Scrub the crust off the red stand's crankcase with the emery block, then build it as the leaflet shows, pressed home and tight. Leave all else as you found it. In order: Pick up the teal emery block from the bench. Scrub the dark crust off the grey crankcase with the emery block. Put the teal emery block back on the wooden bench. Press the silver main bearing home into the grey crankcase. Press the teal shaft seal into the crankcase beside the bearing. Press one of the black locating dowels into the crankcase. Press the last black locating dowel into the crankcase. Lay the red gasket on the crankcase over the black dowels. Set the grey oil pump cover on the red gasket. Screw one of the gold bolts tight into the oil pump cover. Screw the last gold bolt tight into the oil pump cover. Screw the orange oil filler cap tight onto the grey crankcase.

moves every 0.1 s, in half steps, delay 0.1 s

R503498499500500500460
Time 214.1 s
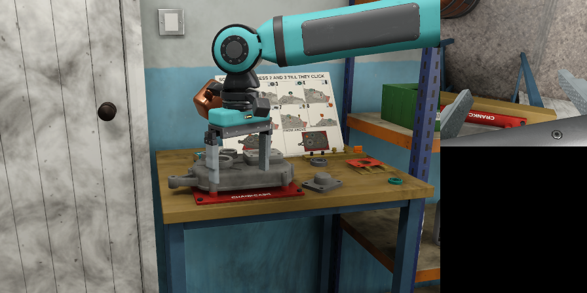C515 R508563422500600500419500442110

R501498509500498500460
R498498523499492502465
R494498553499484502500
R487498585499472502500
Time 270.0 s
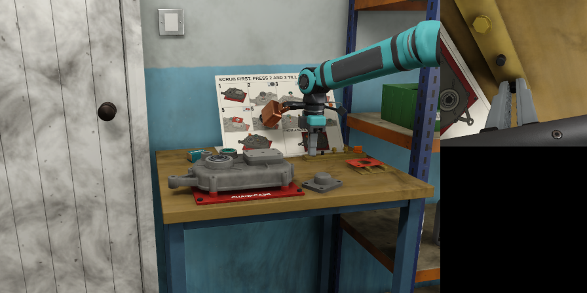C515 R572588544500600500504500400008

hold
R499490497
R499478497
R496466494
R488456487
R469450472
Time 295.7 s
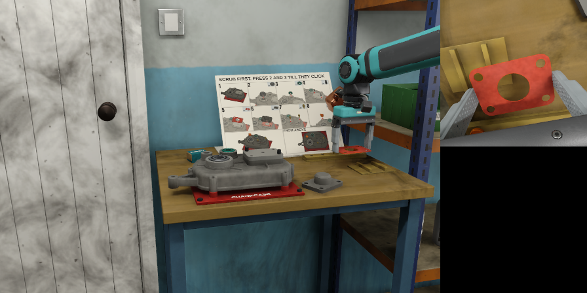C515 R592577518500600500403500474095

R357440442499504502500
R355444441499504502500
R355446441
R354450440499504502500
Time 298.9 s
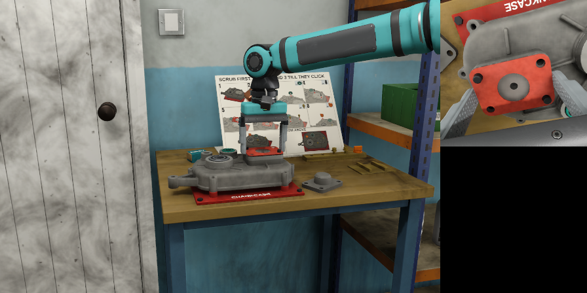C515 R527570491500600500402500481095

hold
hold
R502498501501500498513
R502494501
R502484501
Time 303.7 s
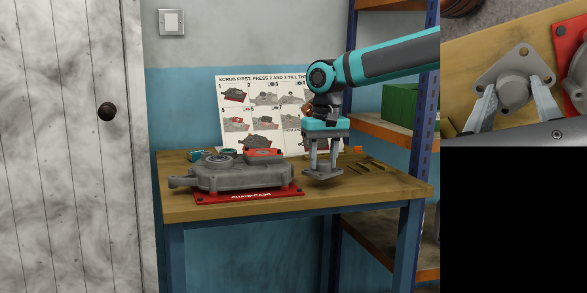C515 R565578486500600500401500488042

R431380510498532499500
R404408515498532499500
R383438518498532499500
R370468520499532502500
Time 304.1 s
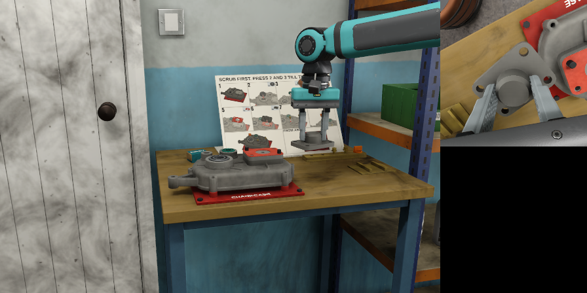C515 R554558488500600500400500506042

R366490521499532502500
R375508518499528502500
R393518515500524500500
R425524510500518500500
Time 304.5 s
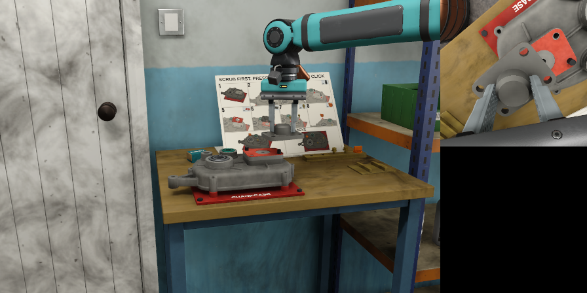C515 R537557490500600500402500521042

R458524506
R482516502
hold
R500502500
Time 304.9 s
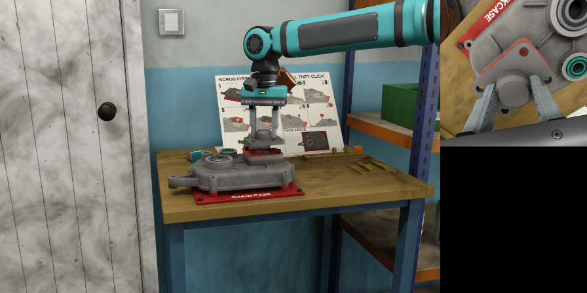C515 R527560491500600500404500528042

hold
hold
hold
R503504499
R502512501500502500500
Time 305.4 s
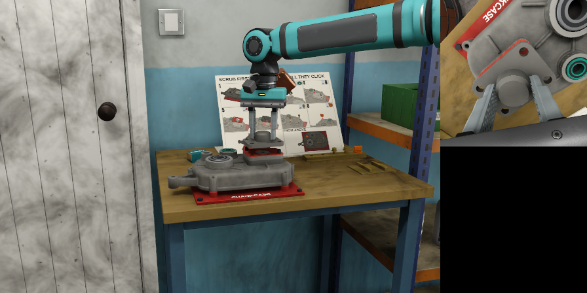C515 R527561492500600500404500528042

R502518501
R502518501
R503518499
R503518499
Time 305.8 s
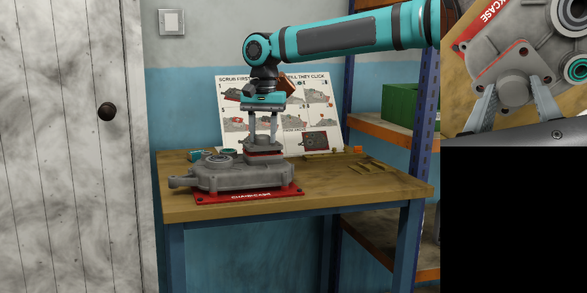C515 R527564492500600500404500529042

R503522499
R503522499
R503516499
hold
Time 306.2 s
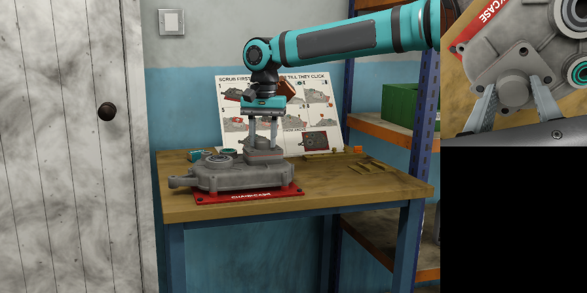C515 R527567492500600500404500529042

hold
R502512501500500500500
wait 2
R502504501
R503498499500500500519
hold
R503496499
hold
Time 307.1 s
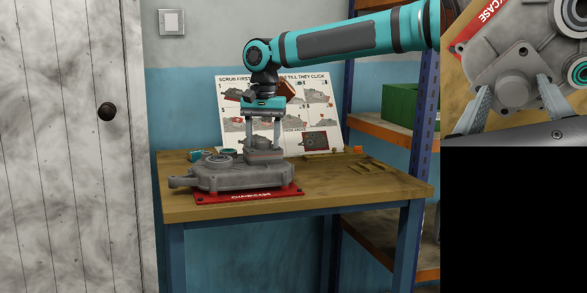C515 R527567492500600500404500529061

R503492499
R503484499
R502470501500498500500
R509450505500488500500
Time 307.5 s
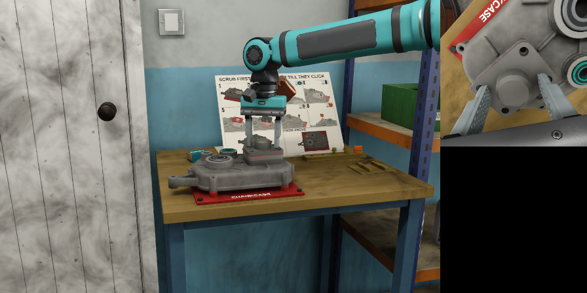C515 R527566492500600500404500529061

R519436513500472500500
R545440535500450500500
R571454557500432500500
R594476577500416500500
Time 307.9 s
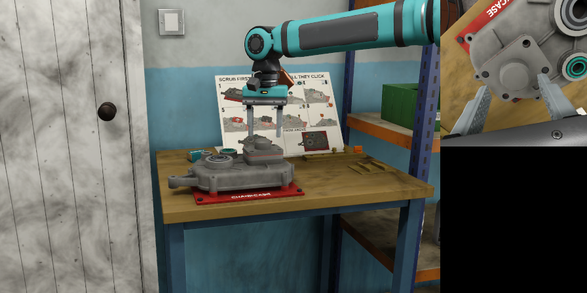C515 R529559493500600500402500519061

R608498591502408501471
R613514595502404501500
R617524596502402501500
R617532596502400501500
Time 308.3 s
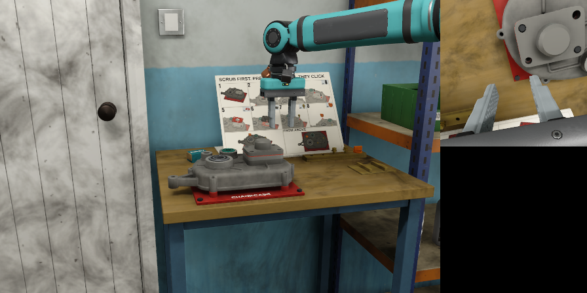C515 R545557508500600500405500468032

R615536595502400501500
R616540593502400501500
R614542593502400501500
R614544593501400498500
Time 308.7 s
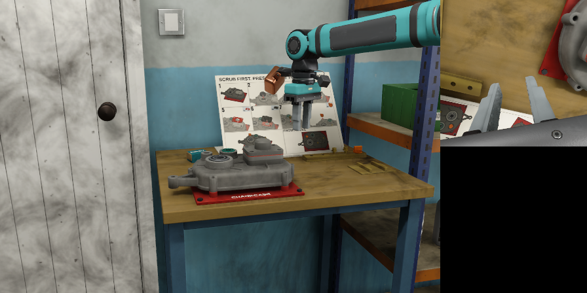C515 R559562520499600500428499430032

R614544593501402498500
R612546592503402499500
R609548589502404501500
R597548579502412501500
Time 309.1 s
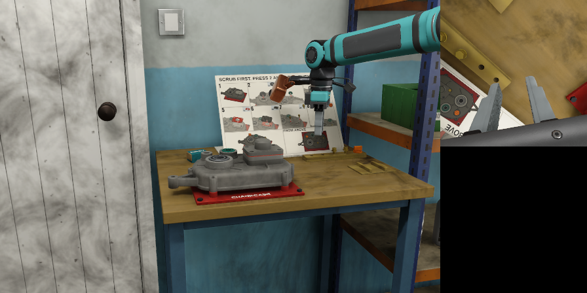C515 R576569535500600500472500404032

R581546566501424498500
R556538545501444498500
R533532526501464498500
R517522512
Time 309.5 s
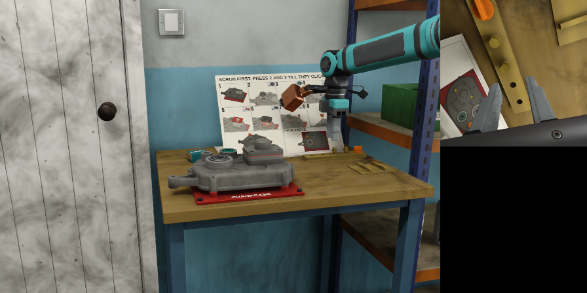C515 R589576546499600500514500401032

hold
hold
hold
hold
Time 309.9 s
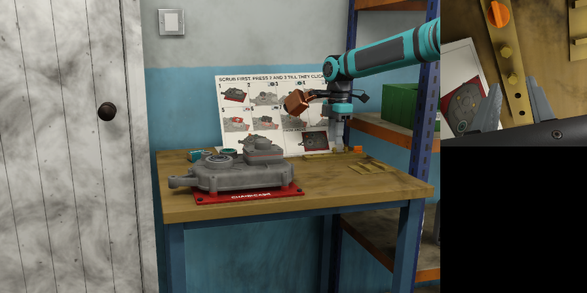C515 R591579548500600500521500402032

hold
hold
R499496497
R498496495
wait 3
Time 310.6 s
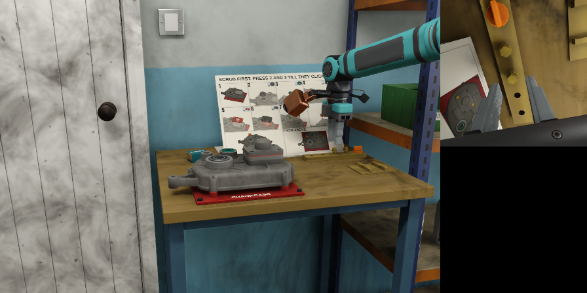C515 R591579548500600500521500402032

hold
R500506500500502500500
R502514501500506500500
R501524503
R502530501500506500500
R502528501
